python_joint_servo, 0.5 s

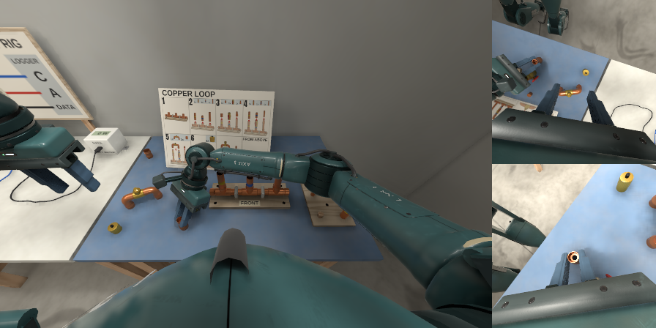R joints 66 -2 -84 76 -85 74 -61, 339 168 44, -40 39 -83, 72 69 -2, 19. L joints 99 79 -79 127 -76 105 -130, 329 319 237, 1 0 -100, 0 100 0, 52. Torso joints 373. Base. Head -4 46. Camera 110 -6 502, 69 -5 -72, -7 -100 0
right.servo_j([1.149, -0.028, -1.466, 1.329, -1.486, 1.284, -1.067])
right.gripper.move(0.019)
left.servo_j([1.725, 1.373, -1.372, 2.219, -1.335, 1.827, -2.264])
left.gripper.move(0.052)
torso.move(0.373)
base.move(0.000, 0.000, 0.000)
head.move(-0.069, 0.803)

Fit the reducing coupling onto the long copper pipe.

right.servo_j([1.231, 0.070, -1.399, 1.464, -1.422, 1.360, -1.007])
right.gripper.move(0.000)
left.servo_j([1.726, 1.372, -1.372, 2.219, -1.335, 1.827, -2.263])
head.move(-0.070, 0.803)
